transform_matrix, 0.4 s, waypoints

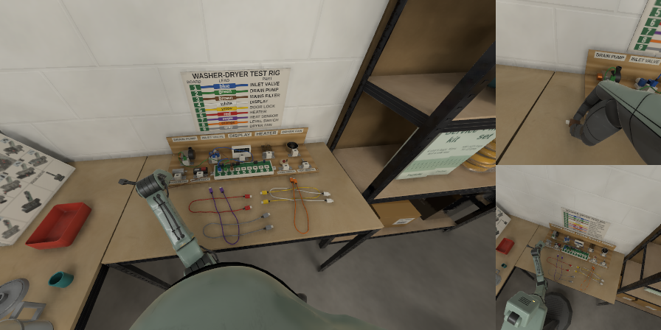R 699 266 859, 18 44 -88, 92 -40 -1, 0, tips 20 43 148, 22 70 149, 9 54 75, -13 52 67. Base. Head -17 46. Camera 107 -24 1516, 67 -20 -72, -29 -96 0
matrix: 0.352 0.918 0.181 0.699 0.806 -0.396 0.440 0.266 0.475 -0.008 -0.880 0.859; gripper: 0.000; thumb: 0.020 0.043 0.148; index: 0.022 0.070 0.149; middle: 0.009 0.054 0.075; ring: -0.013 0.052 0.067
base: 0.000 0.000 0.000
head: -0.296 0.800

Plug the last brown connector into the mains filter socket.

matrix: 0.684 0.633 0.362 0.735 0.560 -0.774 0.296 0.283 0.468 0.001 -0.884 0.852; thumb: 0.021 0.050 0.146; index: 0.023 0.062 0.147
